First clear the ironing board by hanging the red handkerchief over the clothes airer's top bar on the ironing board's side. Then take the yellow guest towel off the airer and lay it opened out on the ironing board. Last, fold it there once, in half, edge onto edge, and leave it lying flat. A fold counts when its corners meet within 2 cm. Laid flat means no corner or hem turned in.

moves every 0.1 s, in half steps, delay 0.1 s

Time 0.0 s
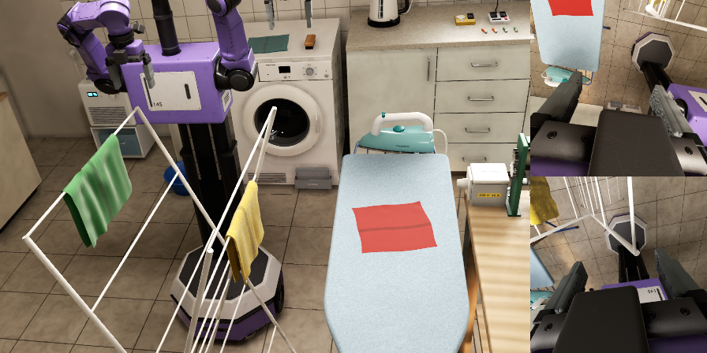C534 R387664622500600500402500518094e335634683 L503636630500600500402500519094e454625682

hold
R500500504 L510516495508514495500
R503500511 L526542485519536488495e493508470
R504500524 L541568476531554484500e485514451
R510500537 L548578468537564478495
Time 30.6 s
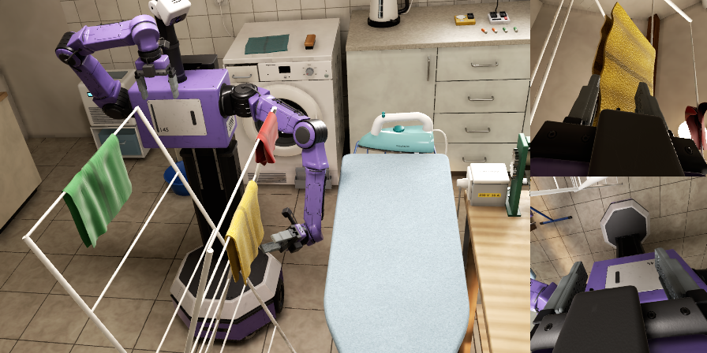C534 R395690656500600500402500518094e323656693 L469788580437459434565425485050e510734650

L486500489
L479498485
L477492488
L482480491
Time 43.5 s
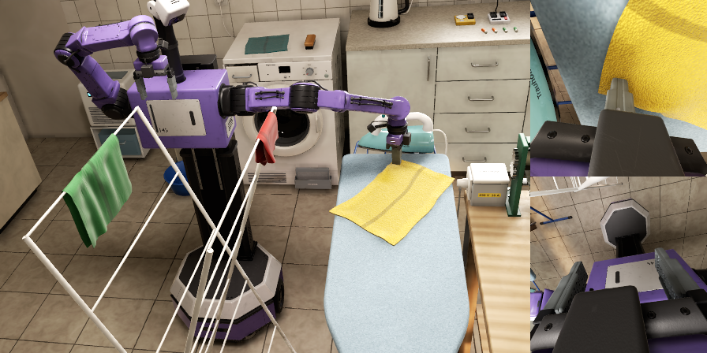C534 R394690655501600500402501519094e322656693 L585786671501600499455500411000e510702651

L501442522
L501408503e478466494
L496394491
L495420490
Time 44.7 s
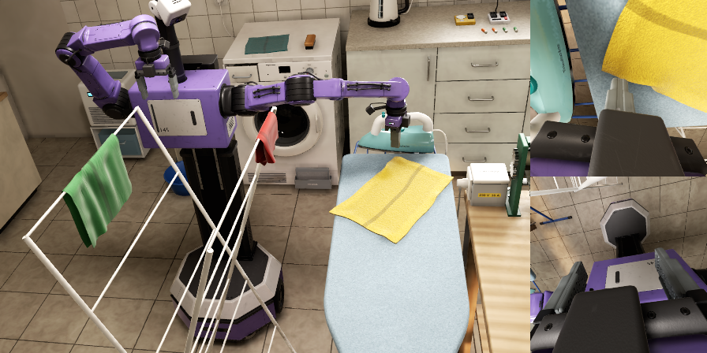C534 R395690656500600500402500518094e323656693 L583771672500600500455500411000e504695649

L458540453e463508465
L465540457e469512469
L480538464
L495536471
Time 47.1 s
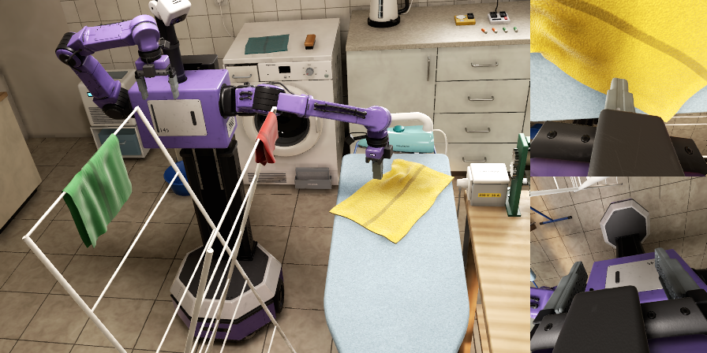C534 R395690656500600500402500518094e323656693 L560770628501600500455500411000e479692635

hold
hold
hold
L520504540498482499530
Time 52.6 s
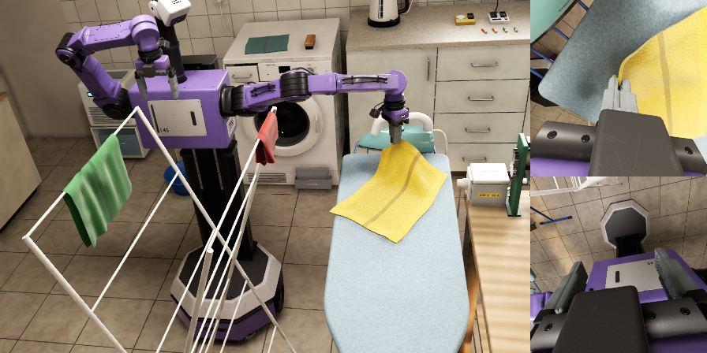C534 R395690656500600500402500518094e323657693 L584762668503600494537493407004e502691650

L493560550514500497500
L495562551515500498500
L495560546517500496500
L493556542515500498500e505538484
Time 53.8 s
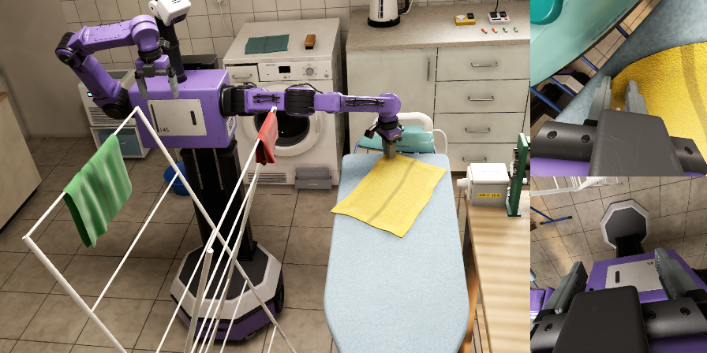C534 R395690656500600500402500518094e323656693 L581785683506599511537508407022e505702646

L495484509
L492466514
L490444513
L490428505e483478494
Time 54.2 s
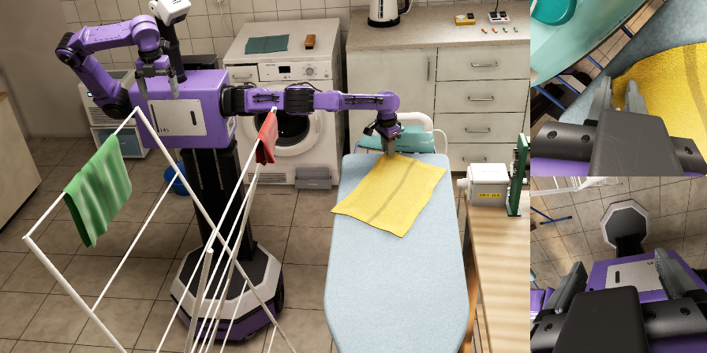C534 R395690656500600500402500518094e323656693 L580782685506599511537508407022e504701646

L493416500
L491414492
L480432457494500501500
L462458418488500504500
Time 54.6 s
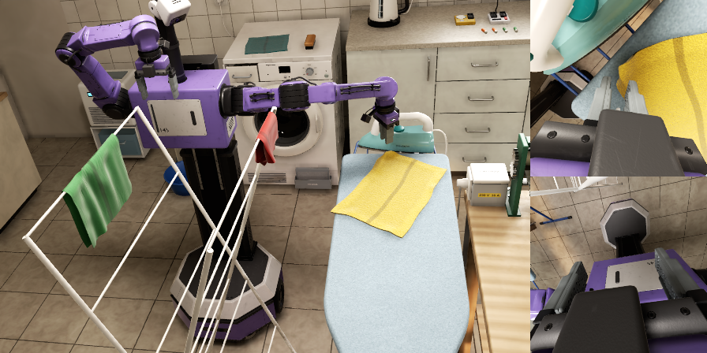C534 R395690656500600500402500518094e323656693 L578767684506599510537508407022e500695645

L449478384483500504500e439466477
L442486373481500505500e434470473
L443488371481500505500e435474476
L446488378481500505500e441472485
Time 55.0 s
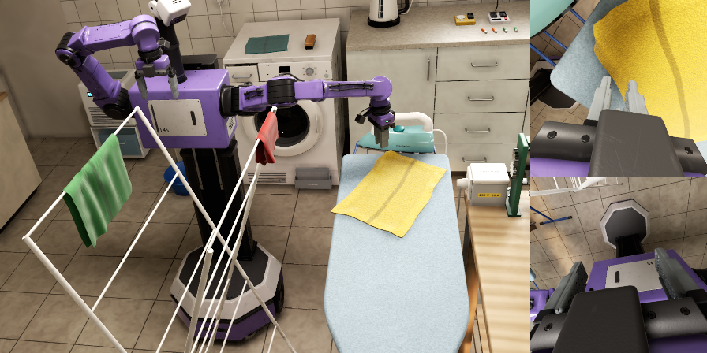C534 R395690656500600500402500518094e323656693 L571764666504600502537500407022e492691642

L462492413486500503500e459480491
hold
L494498487
hold
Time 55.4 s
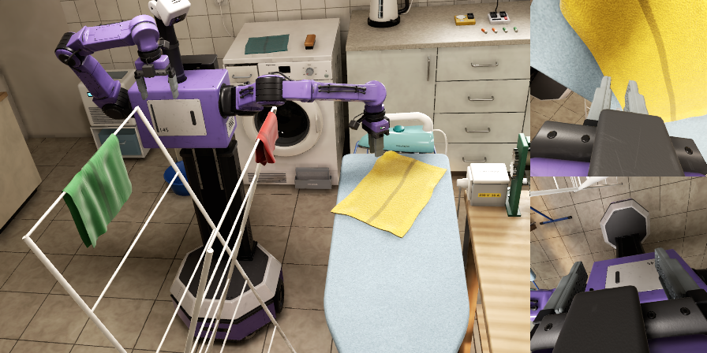C534 R395690656500600500402500518094e323656693 L565762653503600495537494407022e483687640

hold
L500500500
Le506478518
Le508456536
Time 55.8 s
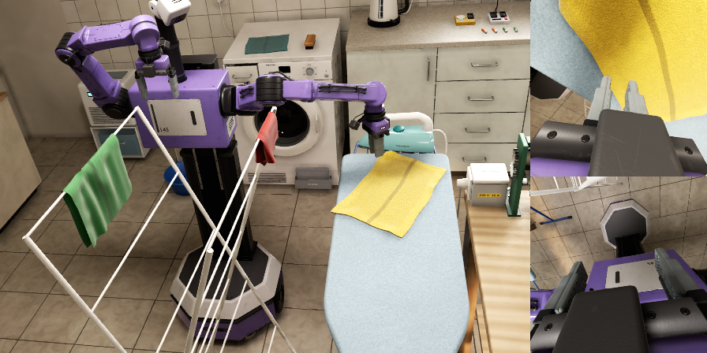C534 R395690656500600500402500518094e323656693 L565762652503600494537494407022e483687640

Le513438551
Le515438556
Le517440560
Le519446564
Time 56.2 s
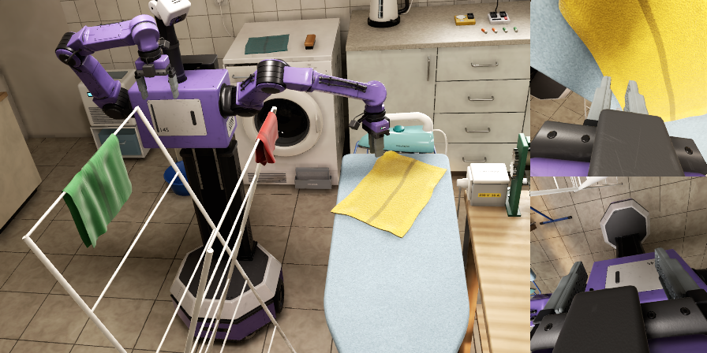C534 R395690656500600500402500518094e323656693 L565762653502600494537494407022e485679647

L500500500e516460554
hold
hold
hold
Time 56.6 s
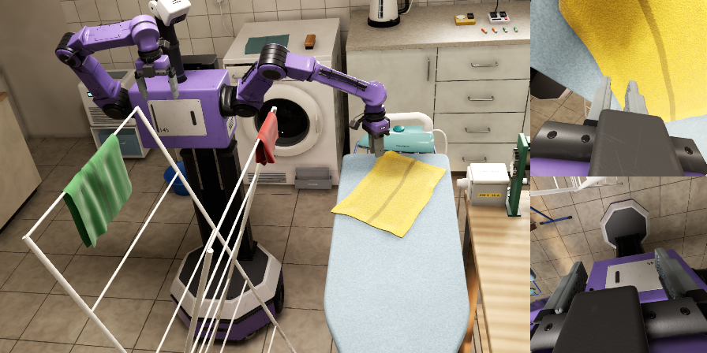C534 R395690656500600500402500518094e323656693 L565762653503600494537494407022e488671656

hold
L489508460500524500500
L479518424503550499500
L471526391504570500500
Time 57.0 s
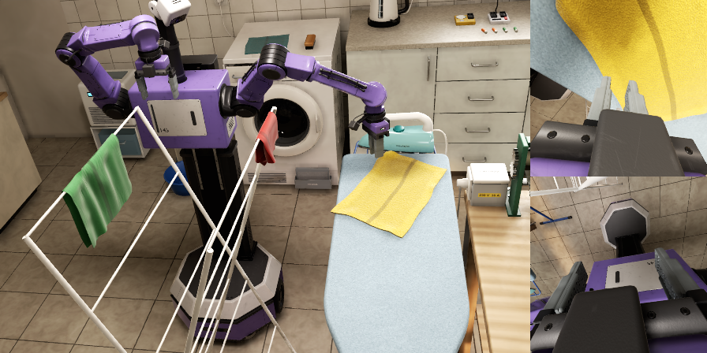C534 R395690656500600500402500518094e323656693 L564763650502600494531494405022e488671656

L468530384506576499500
L469530382506576499500e496526469
L469530382503576499500e497530467
L470530385504574500500
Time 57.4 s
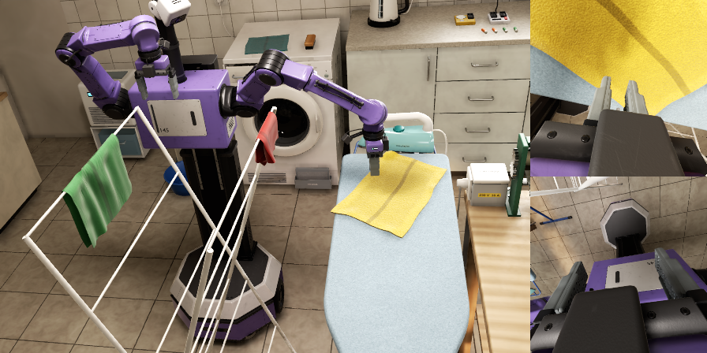C534 R395690656500600500402500518094e323656693 L559768630501600497488497401022e486674652

L470530385503572499500
L471538391503566499500
L474548397503556499500
L480564417502536501500
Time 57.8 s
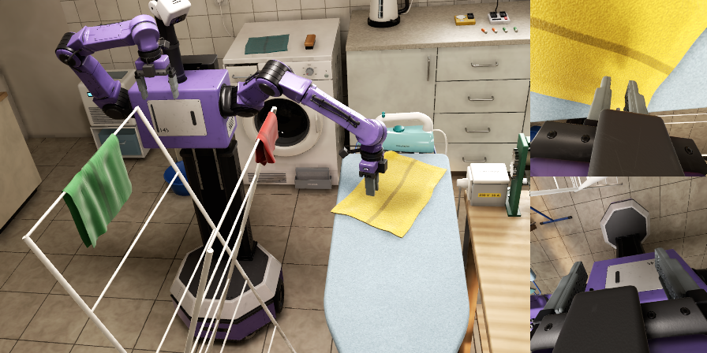C534 R395690656500600500402500518094e323656693 L554774611500600499449500414022e487680646

L488570436500518500500
L494566464
L496552479
L496532476498498499500
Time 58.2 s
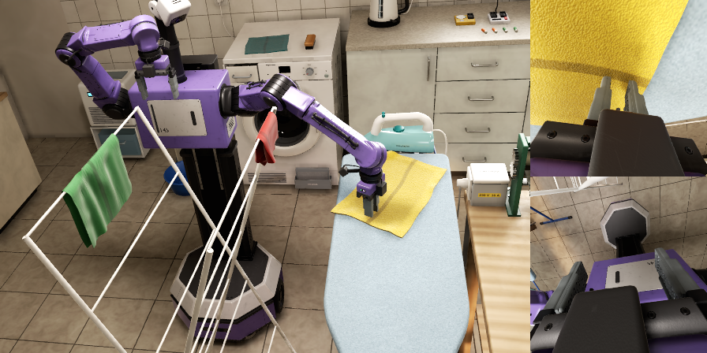C534 R395690656500600500402500518094e323656693 L552785601500600501439500421022e489690641

L493514463498496499500
L490510444498494499500
L490510435500492500500
L493510432499492502500e502544482
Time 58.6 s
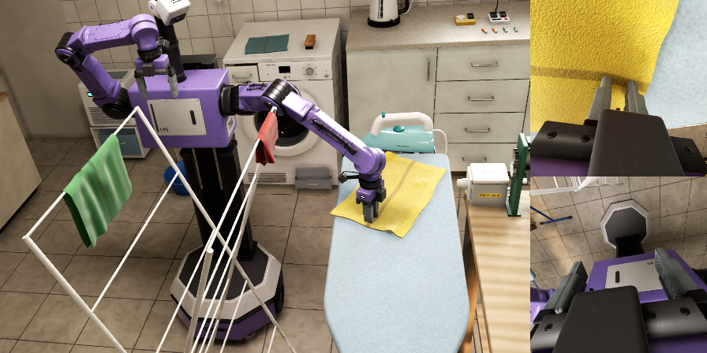C534 R395690657500600499402500518094e323656693 L551786596501600500441501420022e490694639

L492506436499494502500
L493488454
L496468469497498501509
L491450476
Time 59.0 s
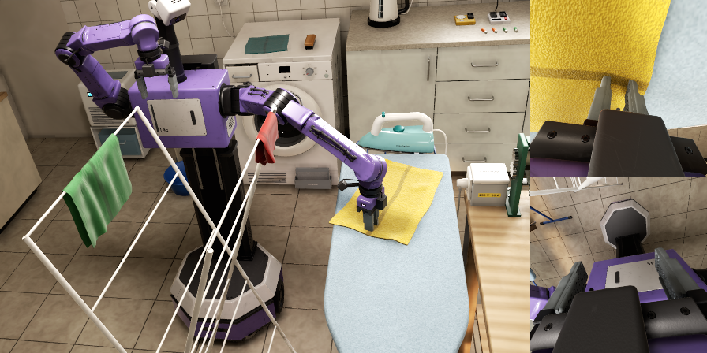C534 R395690656500600500402500518094e323656693 L550786587500600501443501418024e490700637

L484440476498498499509
L476438471
L475444468
L484462473
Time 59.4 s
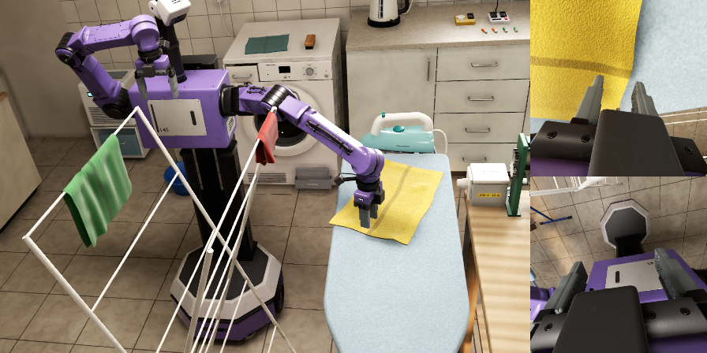C534 R395690656500600500402500518094e323656693 L547776582501600499444500417040e489697637

hold
L498494496
hold
hold
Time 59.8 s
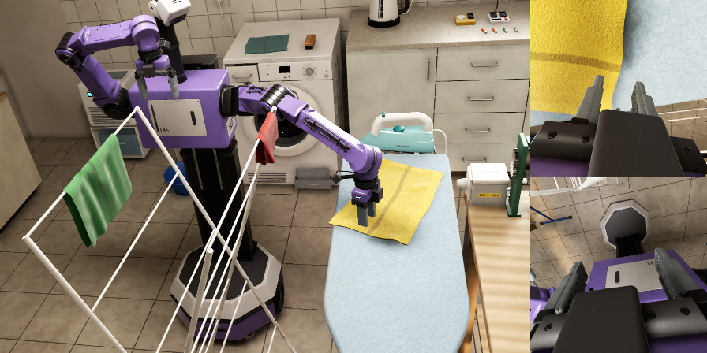C534 R395690656500600500402500518094e323656693 L546773579500600500444500417040e488696637

hold
hold
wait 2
L498500499
hold
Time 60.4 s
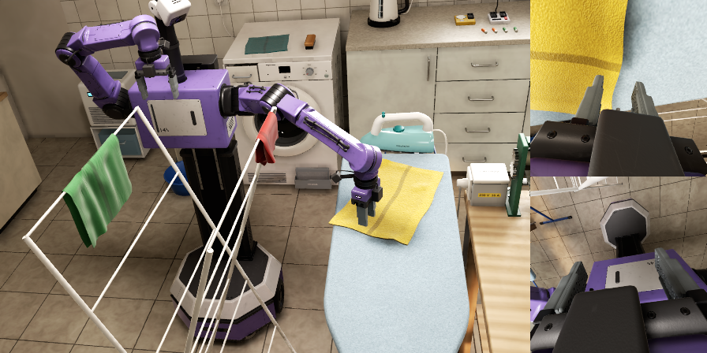C534 R395690656500600500402500518094e323656693 L545773579500600500444500417040e488696637

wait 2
L500500500
L503512502503498499500
L509536505507492497500
L510556506510490495500
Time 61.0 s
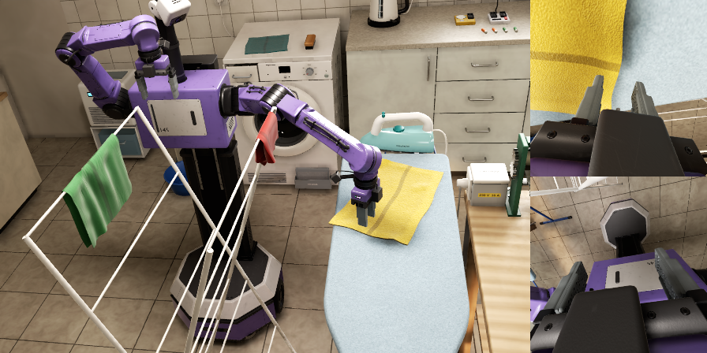C534 R395690656500600500402500518094e323656693 L545773579501600500444500417040e488696637

L510568506509490494500
L508564502505494496500
L503556502
L500538500500498500490
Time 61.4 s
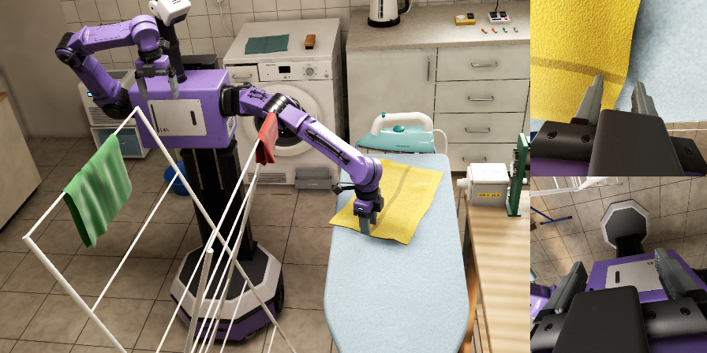C534 R395690656500600500402500518094e323656693 L547783580503600505448506415040e489704635

L500520500
L501508498500500500480
hold
L503510499500500500470
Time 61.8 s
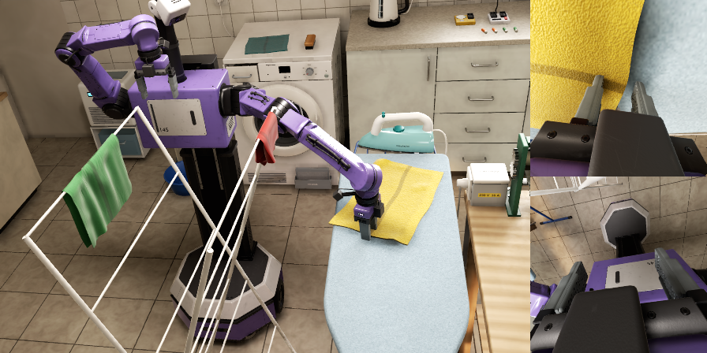C534 R395690656500600500402500518094e323656693 L547787580504600505449506414040e490707635

hold
L500510500500500500492
L499510502499500502493
L499510502501500503494
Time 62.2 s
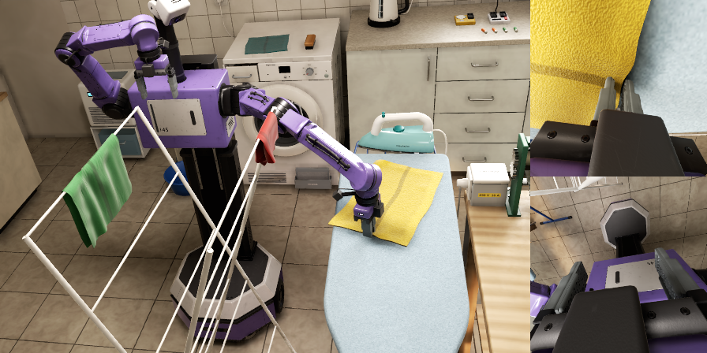C534 R394690656500600500402500518094e323656693 L547786580504600505449506414012e490707635

L498510503501500503494
L501510503502500501495
L501512503502500501495
L501510503502500501495
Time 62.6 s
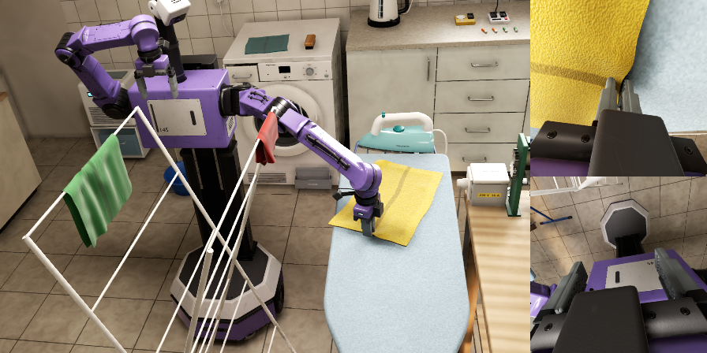C534 R395690656500600500402500518094e323656693 L547786580504600505449506414010e489706635

hold
hold
L503510502
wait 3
L505500508488500509500
L507492511474500515500e510454518
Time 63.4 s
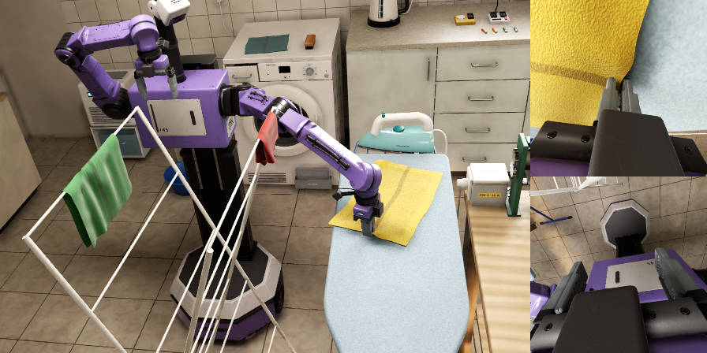C534 R394690656500600500402500518094e323656693 L547786580504600505449506414009e490706635

L511484516464498520500
L513484520463498522500
L512486522462498524500
L512488519462500524500
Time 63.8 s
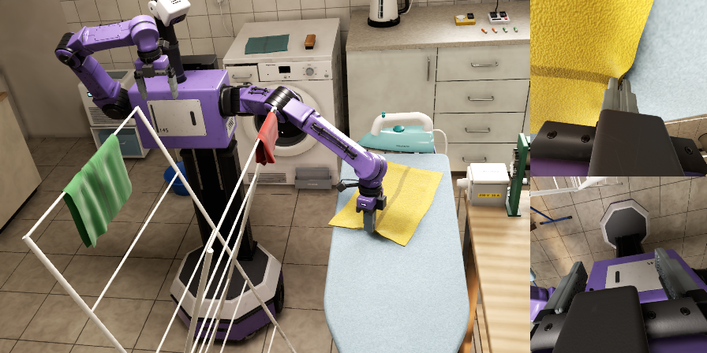C534 R395690656500600500402500518094e323656693 L548784582494599488449487415004e492698639

L510486518460500523500
L509486520460500523500
L511486523460500523500
L512488526461500521500
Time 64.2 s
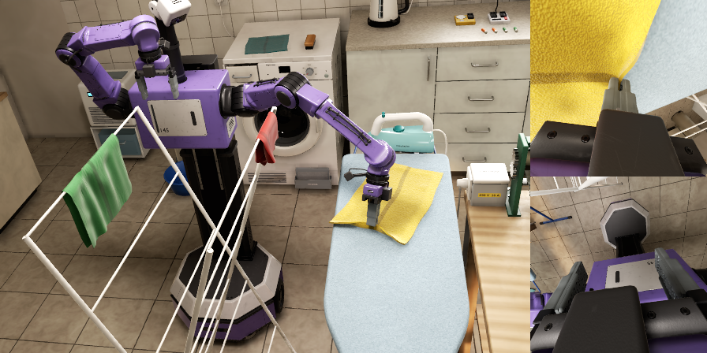C534 R395690656500600500402500518094e323656693 L550782585482592466453462421003e501691648

L516492527465500518500
L515494528471500517500
L518496532477500514500
L518494535481500512500
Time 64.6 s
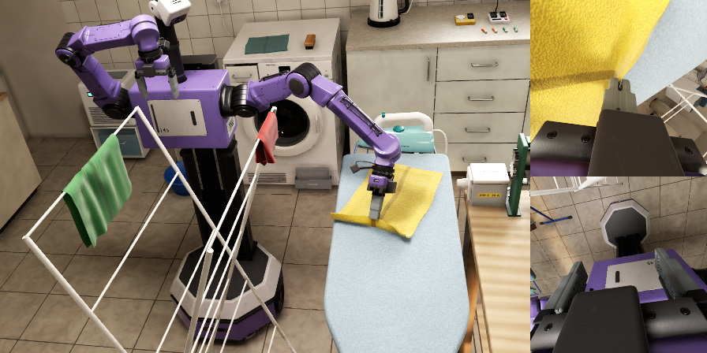C534 R395690656500600500402500518094e323656693 L552780590472581448458441431003e510690659

L521496541
L526496546496500502500
L530498554508500495500e497490505
L535498561519500488500
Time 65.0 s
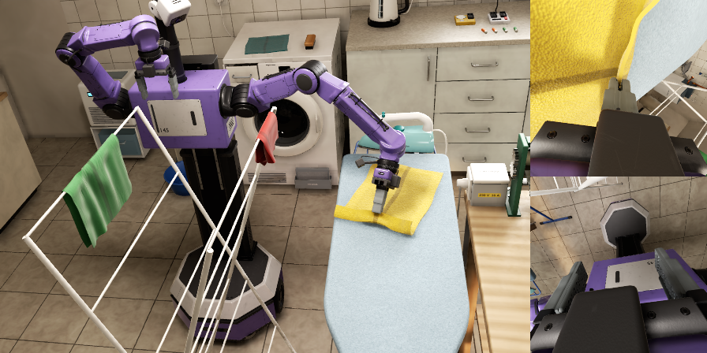C534 R395690656500600500402500518094e323656693 L556779596468575442462433436003e515691666

L538500568529500483500
L541500575535498482500
L544502581535498482500
L548502586532498482500
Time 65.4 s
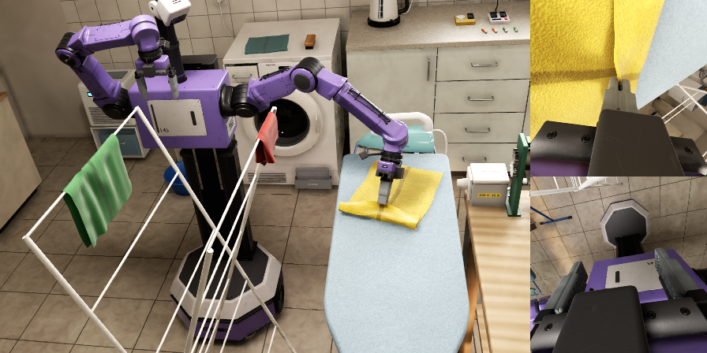C534 R395690656500600500402500518094e323656693 L562779607474584452457446428003e512688664

L550502590528500485500
L551502588527500486500
L551502588526500485500
L550502590526500485500
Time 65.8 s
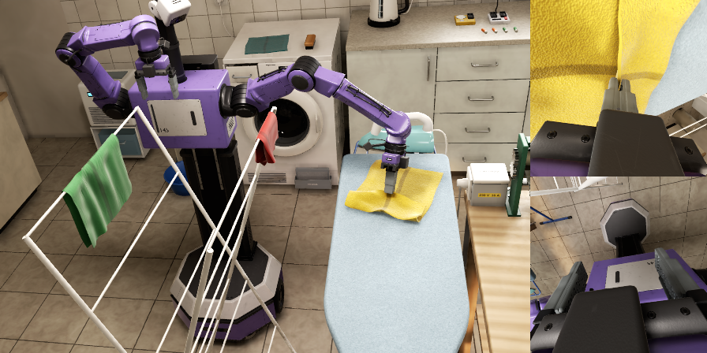C534 R395690656500600500402500518094e323656693 L571779622483593468453463420003e511687663

L549502589523498486500e500506493
L549500589521498489500
L548502586517498492500
L548502586514500492500
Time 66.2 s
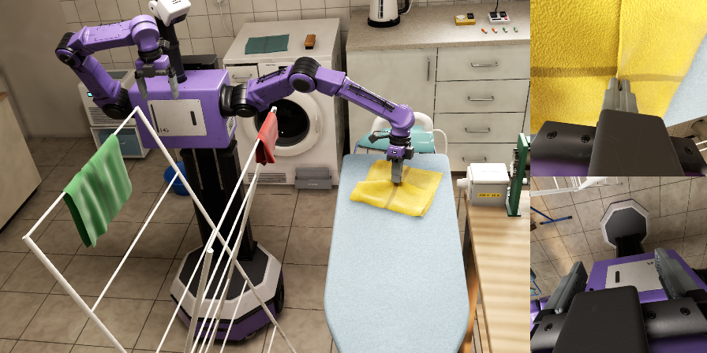C534 R395690656500600500402500518094e323656693 L579780637490598480452478415003e511688662

L548502586513500494500
L546502582510500495500
L533500558508500495500
L517500529
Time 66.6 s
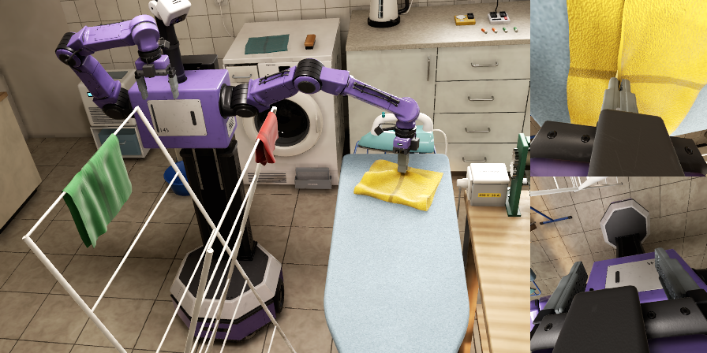C534 R395690656500600500402500518094e323656693 L587780651494599488451486414003e515691665

hold
hold
hold
L494476494
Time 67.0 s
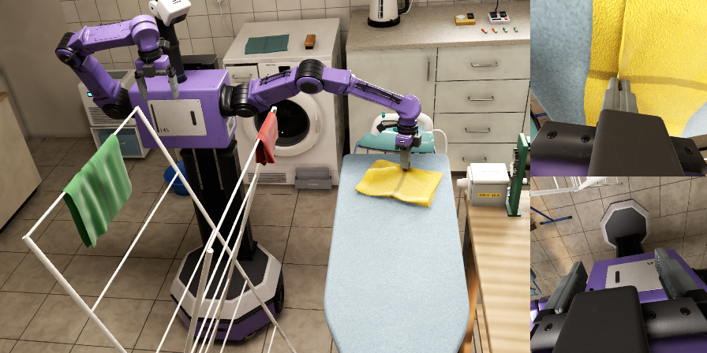C534 R395690656500600500402500518094e323656693 L589780655495599490451488414003e516691666

L491454488
L488434478
L484430473
L483432471
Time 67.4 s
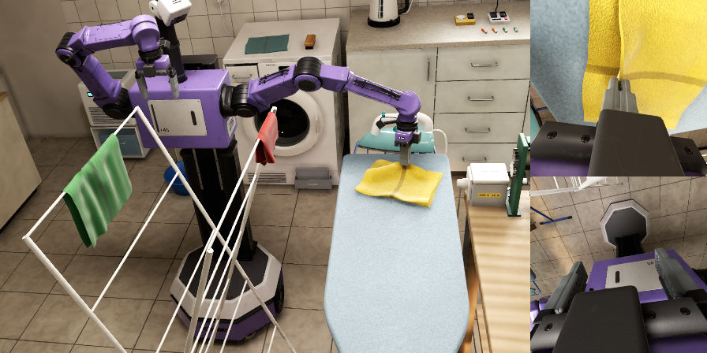C534 R395690656500600500402500518094e323656693 L588775653495599490451488414003e513688666

L483434471e472472488
L481436470
L481438467
L479438466
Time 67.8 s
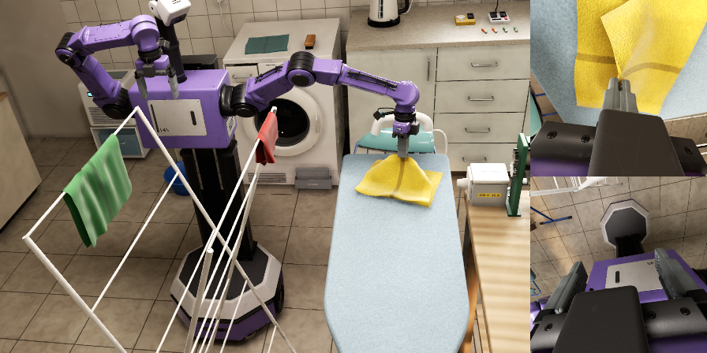C534 R395690656500600500402500518094e323656693 L585763648495599490451489414003e509683664

L481440467
L486456477
hold
hold
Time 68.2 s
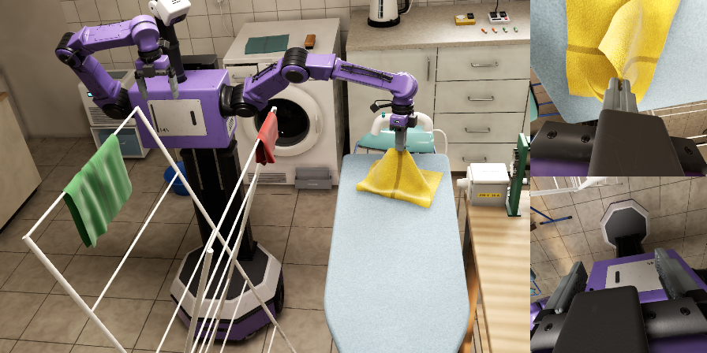C534 R395690656500600500402500518094e323656693 L582753642495599490451489414003e505679663

hold
hold
hold
hold
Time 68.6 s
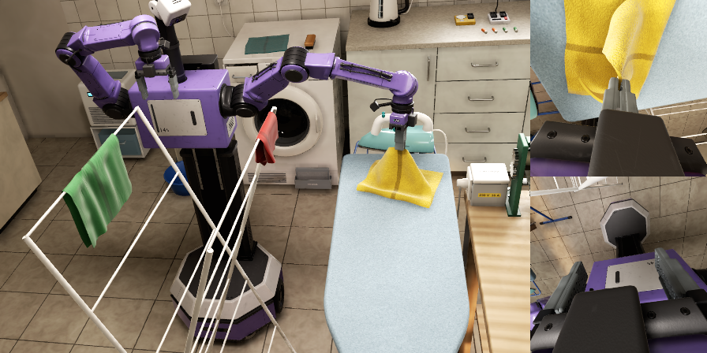C534 R395690656500600500402500518094e323656693 L582753642495599490451489414003e504679663

hold
hold
L502500501
hold
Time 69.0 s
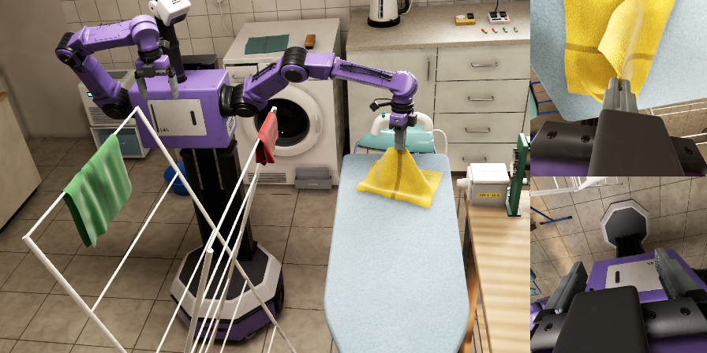C534 R395690656500600500402500518094e323656693 L582753642495599490451488414003e505679663

hold
L499498502
hold
hold
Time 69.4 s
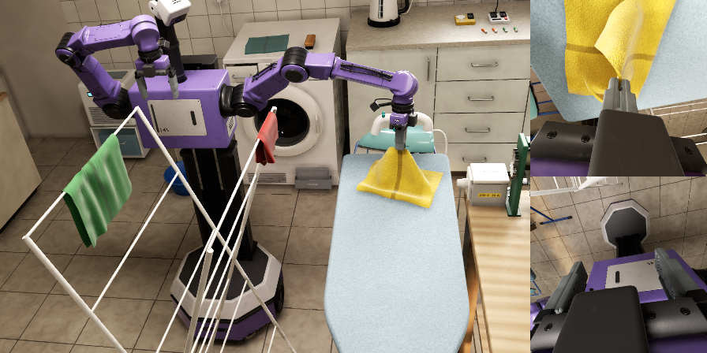C534 R395690656500600500402500518094e323656693 L582753642495599490451488414003e505679663

hold
hold
hold
hold
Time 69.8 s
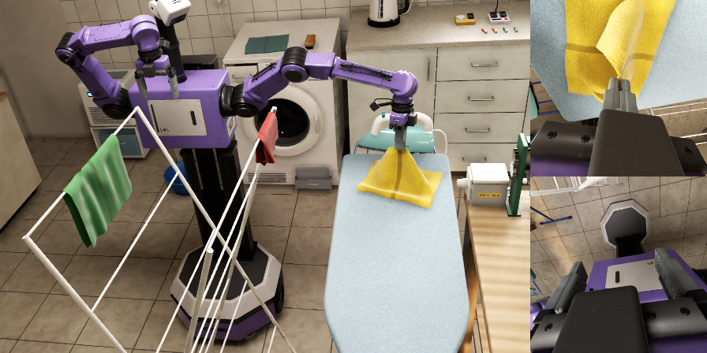C534 R395690656500600500402500518094e323656693 L582753642495599490451488414003e505679663

hold
hold
hold
hold
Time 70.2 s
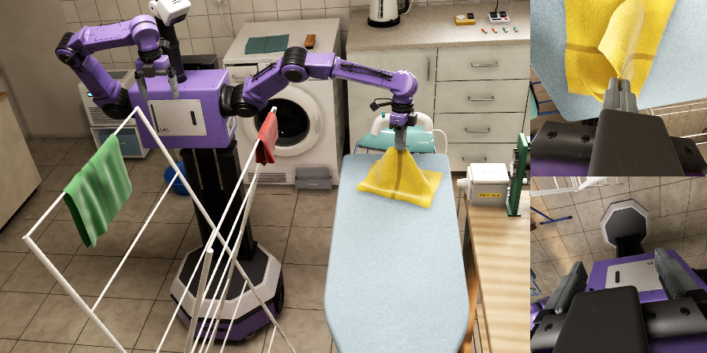C534 R395690656500600500402500518094e323656693 L582753642495599490451488414003e505679663

hold
hold
hold
hold
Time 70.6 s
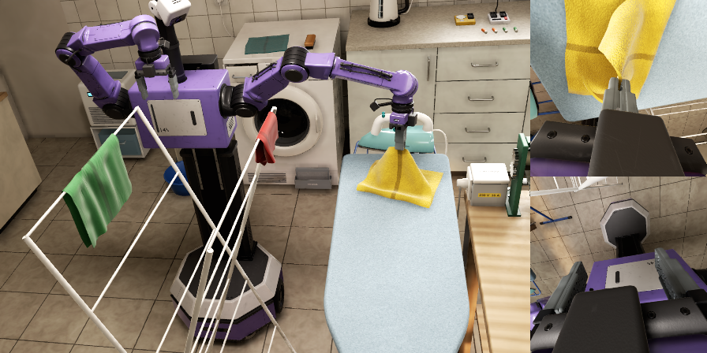C534 R395690656500600500402500518094e323656693 L582753642495599490451488414003e505679663

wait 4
L484474469503500499500
L467448435507500497500
L449434403508500495500
L442442392509500494500e448492454
